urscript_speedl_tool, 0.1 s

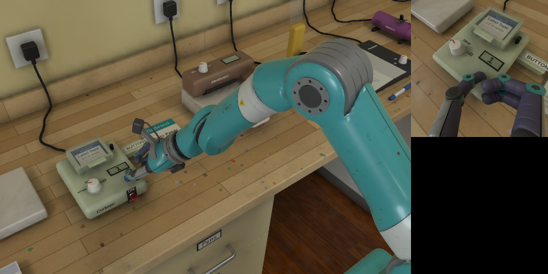R -155 637 610, -74 64 18, 23 0 97, 0, tips 0 0 123, 10 9 91, -10 9 91. Camera 702, 0 66 75, 100 0 0

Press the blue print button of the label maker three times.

speedl(in_tool([0.000, 0.000, 0.000, 0.00, 0.00, 0.00]), a=5)
rq_move(255)
set_thumb([0.000, 0.000, 0.000])
set_index([0.000, 0.000, 0.000])
set_middle([0.000, 0.000, 0.000])
